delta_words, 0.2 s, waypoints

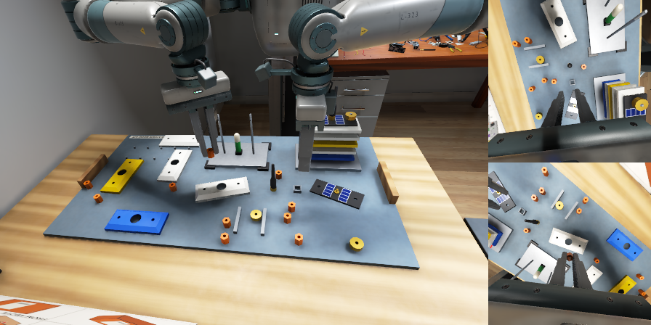R -113 348 472, 0 100 -1, -94 0 -34, 15. L 100 365 427, 0 100 0, 16 0 99, 28. Base. Camera 1344, -6 64 76, 100 9 0

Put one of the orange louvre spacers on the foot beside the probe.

R right 4 up 21 away 34 tipaway 0 close 6 L right 0 tipaway 0 B500500500
